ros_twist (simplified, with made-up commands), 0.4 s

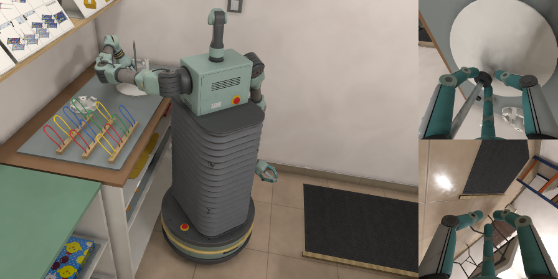R -90 -395 356, -62 -54 -57, -38 -43 82, 22, tips 0 -19 146, 16 10 147, -16 10 147. L 592 182 835, -10 -42 -90, 21 87 -44, 34, tips 0 23 147, 26 -13 148, -20 -12 151. Base. Camera -1172 782 1781, 67 -43 -60, -51 -86 5

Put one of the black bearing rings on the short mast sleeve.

right_twist: {linear: {x: 0.000, y: 0.000, z: 0.000}, angular: {x: 0.00, y: 0.00, z: 0.00}}
right_gripper: {position: 0.022}
right_thumb: {thumb_x: 0.000, thumb_y: 0.000, thumb_z: 0.000}
right_index: {index_x: 0.000, index_y: 0.000, index_z: 0.000}
right_middle: {middle_x: 0.000, middle_y: 0.000, middle_z: 0.000}
left_twist: {linear: {x: 0.000, y: 0.000, z: 0.000}, angular: {x: 0.00, y: 0.00, z: 0.00}}
left_gripper: {position: 0.043}
left_thumb: {thumb_x: 0.000, thumb_y: 0.014, thumb_z: 0.000}
left_index: {index_x: 0.018, index_y: -0.007, index_z: -0.001}
left_middle: {middle_x: -0.018, middle_y: -0.006, middle_z: 0.002}
cmd_vel: {linear: {x: 0.000, y: 0.000}, angular: {z: 0.000}}
